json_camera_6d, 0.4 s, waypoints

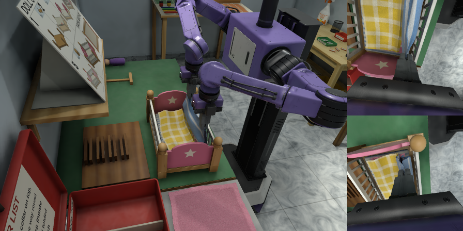R 70 -87 1093, -5 78 63, 98 -9 19, 3. L 108 33 951, -5 77 64, 98 -9 19, 3. Base. Camera 793, 5 -77 -63
{"right": {"position": [0.070, -0.087, 1.093], "rotation": [-0.201, -0.626, 0.754, 0.978, -0.089, 0.187], "gripper": 0.003}, "left": {"position": [0.108, 0.033, 0.951], "rotation": [-0.205, -0.631, 0.749, 0.977, -0.091, 0.190], "gripper": 0.003}, "base": [0.000, 0.000, 0.000]}

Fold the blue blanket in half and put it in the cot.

{"right": {"position": [0.060, -0.080, 1.096], "rotation": [-0.200, -0.627, 0.753, 0.979, -0.101, 0.175], "gripper": 0.004}, "left": {"position": [0.098, 0.039, 0.954], "rotation": [-0.198, -0.630, 0.751, 0.980, -0.101, 0.174], "gripper": 0.000}, "base": [0.000, 0.000, 0.000]}
